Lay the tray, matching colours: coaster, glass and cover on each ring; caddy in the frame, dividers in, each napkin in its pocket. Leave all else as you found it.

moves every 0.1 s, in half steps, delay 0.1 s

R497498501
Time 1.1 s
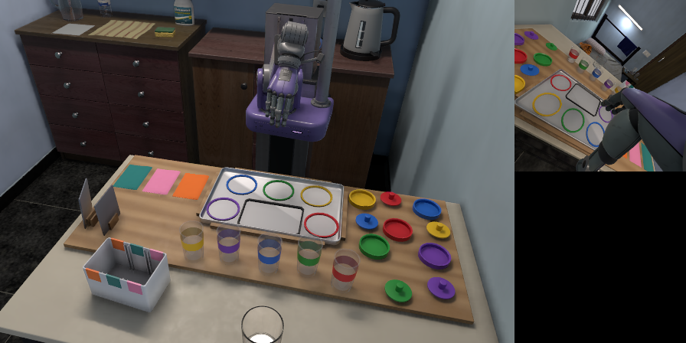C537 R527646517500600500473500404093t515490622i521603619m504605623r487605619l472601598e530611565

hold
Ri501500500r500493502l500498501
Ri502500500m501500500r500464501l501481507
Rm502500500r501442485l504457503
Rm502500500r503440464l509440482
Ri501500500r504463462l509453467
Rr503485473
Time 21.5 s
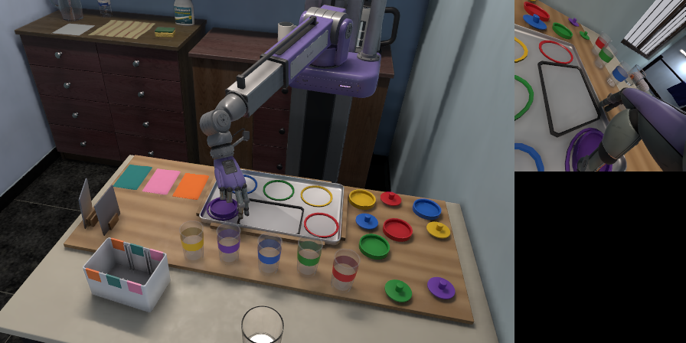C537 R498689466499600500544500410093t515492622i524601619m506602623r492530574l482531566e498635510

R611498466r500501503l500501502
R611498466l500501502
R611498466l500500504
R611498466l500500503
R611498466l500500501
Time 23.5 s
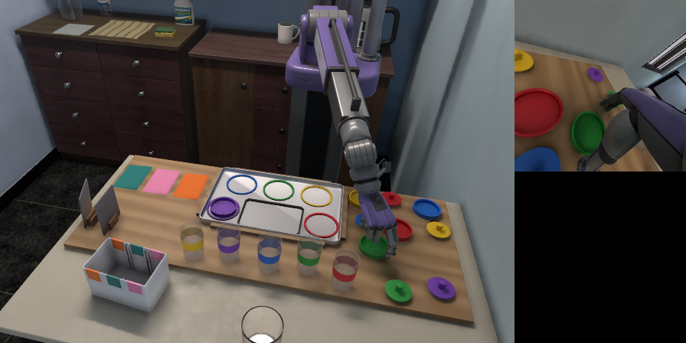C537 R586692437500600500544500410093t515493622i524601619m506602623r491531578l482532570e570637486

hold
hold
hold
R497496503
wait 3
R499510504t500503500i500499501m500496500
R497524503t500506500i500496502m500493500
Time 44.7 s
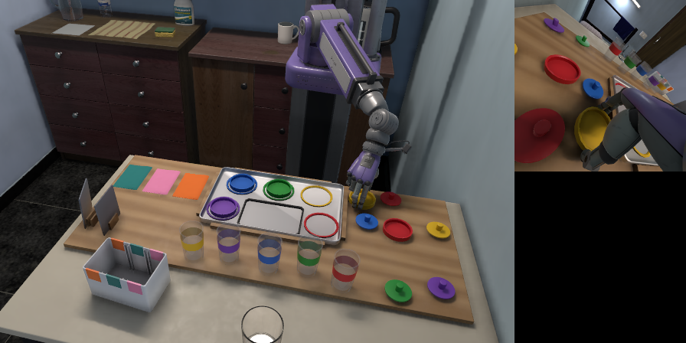C537 R587697486500600500448500415074t515503623i524592622m506592623r492531575l483531567e592640535

Rr500499496l501499496
Rr500499496l501499496
Rr500499496l501499496
R498498499t501513500r500499496l501500497
R498482499r500499496
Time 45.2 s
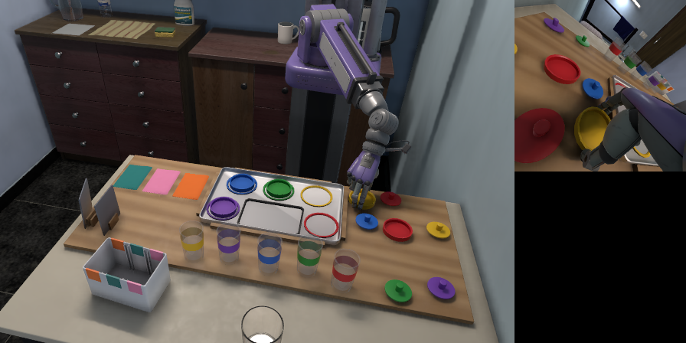C537 R587697486500600500448500415074t515503622i524591622m506592623r492529569l484530560e591640535

R494464500r500499496l500501498
R481448500500504500500
R464444500500508500500r500500496l500501498
R451452502500520500500
R440466507500532500500
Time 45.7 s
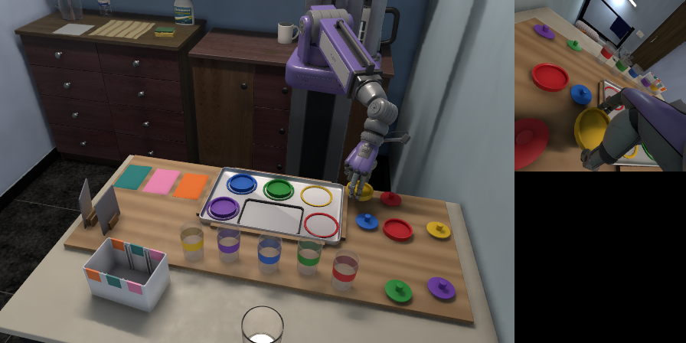C537 R581686486500600500442500418074t515503623i524591622m506592623r492528565l483531557e588631535

R429484510500538500500
R418494510500540500500
R416510510500538500500
R423522510499538502500
R438526508499534502500
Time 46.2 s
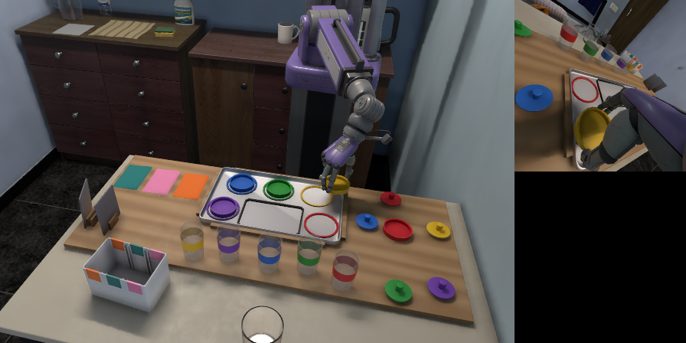C537 R562686488501600500419500442074t515503623i524591622m506592623r492528565l483531557e579631532

R454522505499528502500
R465524505502518501500
R466524505502510501500t500513500i500494501r499500498
R475524504500504500500
R484520503
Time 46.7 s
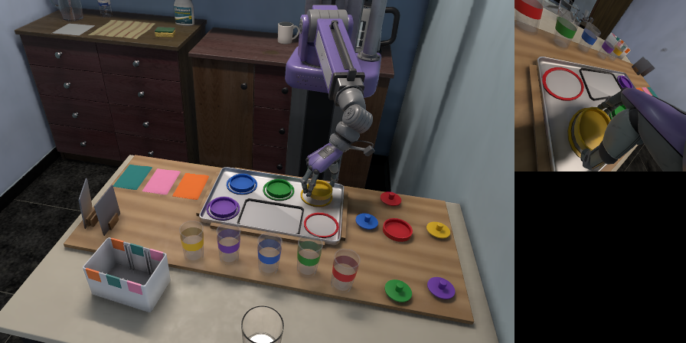C537 R553693489500600500411500454074t515503623i524592622m506592623r492528564l483531556e574637529

R493512502
hold
R499500502
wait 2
R499504502
R500508500
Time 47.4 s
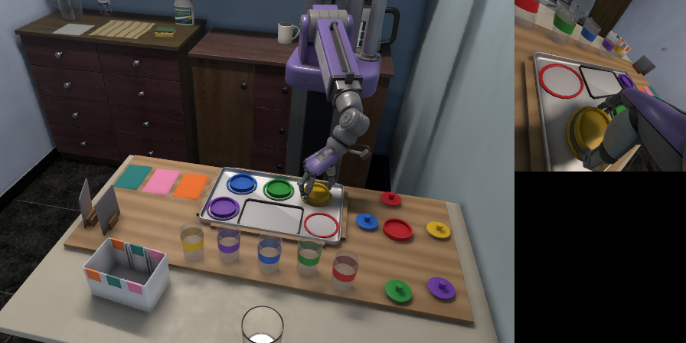C537 R552695489500600500411500454074t515503623i524592622m506592623r492528564l483531556e573638529

R500506500
hold
hold
R499500502t501509500i499495501m500496500
Rt500503500i500498500m500499500r500500499
R499500502t500499500i500501500m500501500r500500501
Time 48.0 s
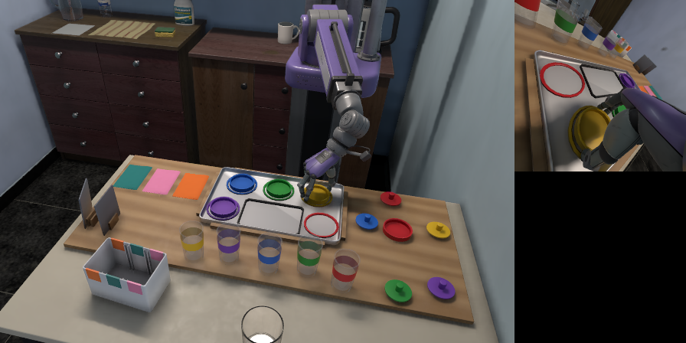C537 R553696489500600500411500454074t515503622i524592622m506592623r492528564l483531556e573639529

Rr499500500
Ri500501500m500501500r500500499
Rt500499500i500501500m500501500r500500499
Rt500497500i500503499m500503500
R497496501t500494500i500507498m500507500r500500503l500500503
R499482502t500493500i500508498m500508500l500500505
R505468498m500506500r499502508l500501510
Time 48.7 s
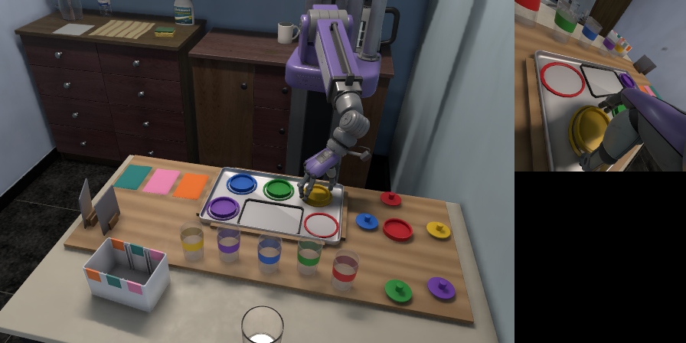C537 R553695489500600500411500454089t515495622i524599620m506600623r492528567l483531559e573638529

R525466483r500501506l500500506
R549472468i499500500
R571482454r500501503l500500505
R582490446
R587496443500500500500r499501503
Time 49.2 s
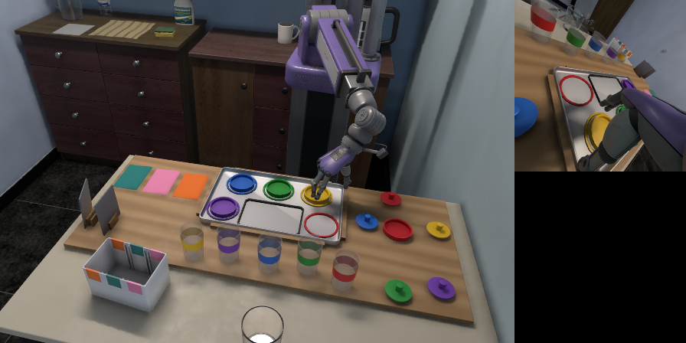C537 R566689480500600500411500455093t514493622i524601620m506602623r492530576l482531568e584634521

R587498443r499501502l500501502
R587498443
R586498445l500501502
R584498446
R579498449
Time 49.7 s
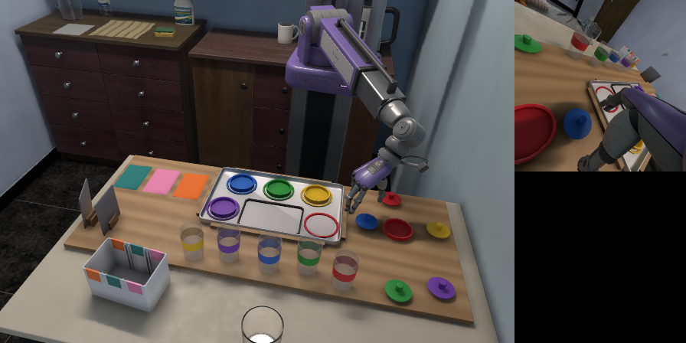C537 R588689466499600500411500455093t514493622i524601620m506602623r491531578l482532570e604635505

R571498454
R562500462
R549504468
R538506475
R525510483
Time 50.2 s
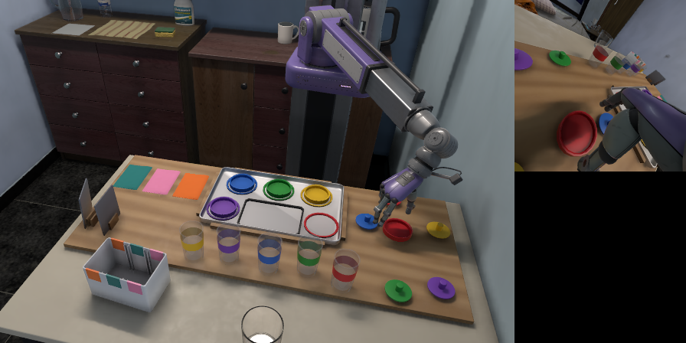C537 R603690456500600500411500455093t514493622i524601620m506602623r491532578l482532570e617636495

R516512491
R508508496
hold
hold
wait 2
R497510501i500498501m500499500
